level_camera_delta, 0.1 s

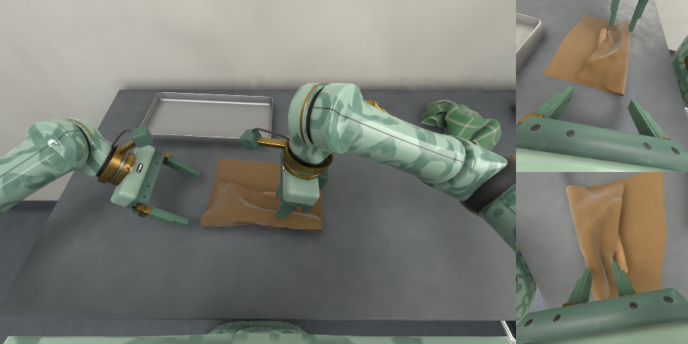R 46 397 208, -17 99 -2, 6 3 100, 37. L -145 417 232, 71 71 -3, -5 0 -100, 100. Base. Head 0 55. Camera 1317, 0 82 57, 100 0 0

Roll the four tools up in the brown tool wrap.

R518488537501502492497 L500500500 B500500500
